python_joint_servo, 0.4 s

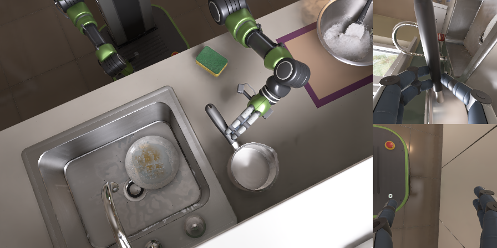R joints -4 -25 115 17 -112 -6, 297 -130 566, 28 36 -89, 95 5 32, 126, tips 0 -75 146, 12 74 147, -12 74 147. L joints -3 58 58 46 -99 -56, 792 -25 1038, 25 -97 -7, -11 5 -99, 12, tips 0 17 144, 12 -16 145, -12 -9 141. Torso joints 437. Camera 899 -234 1933, -21 12 -97, 51 86 0
right.servo_j([-0.064, -0.434, 2.015, 0.293, -1.961, -0.105])
right.gripper.move(0.126)
right.move_thumb(0.000, -0.075, 0.146)
right.move_index(0.012, 0.074, 0.147)
right.move_middle(-0.012, 0.074, 0.147)
left.servo_j([-0.049, 1.014, 1.004, 0.794, -1.734, -0.973])
left.gripper.move(0.012)
left.move_thumb(0.000, 0.017, 0.144)
left.move_index(0.012, -0.016, 0.145)
left.move_middle(-0.012, -0.009, 0.141)
torso.move(0.437)

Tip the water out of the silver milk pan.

left.servo_j([0.052, 1.029, 0.876, 0.791, -1.649, -1.203])
left.gripper.move(0.000)
left.move_thumb(0.000, -0.006, 0.133)
left.move_index(0.012, -0.001, 0.139)
left.move_middle(-0.012, 0.008, 0.132)
